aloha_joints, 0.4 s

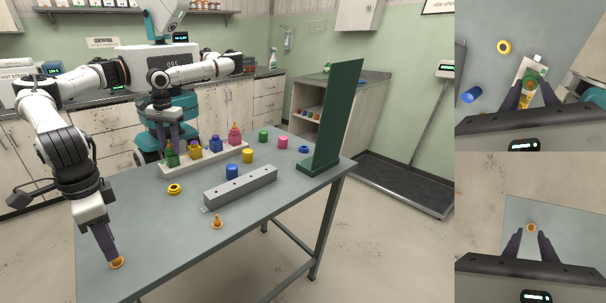R joints 90 46 -99 51 -84 83 -80, 578 -445 67, 0 0 -100, -100 8 0, 42. L joints 93 -13 -93 86 -87 87 -145, 318 -147 104, 0 0 -100, -90 -44 0, 46. Torso joints 379. Base. Camera 1004 -438 485, -67 56 -49, 65 76 -3
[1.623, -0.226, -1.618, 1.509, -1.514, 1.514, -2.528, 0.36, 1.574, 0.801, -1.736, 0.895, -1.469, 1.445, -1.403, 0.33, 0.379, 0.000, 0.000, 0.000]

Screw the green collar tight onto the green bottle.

[1.618, -0.225, -1.614, 1.510, -1.520, 1.519, -2.893, 0.45, 1.574, 0.801, -1.736, 0.895, -1.469, 1.446, -1.403, 0.33, 0.379, 0.000, 0.000, 0.000]
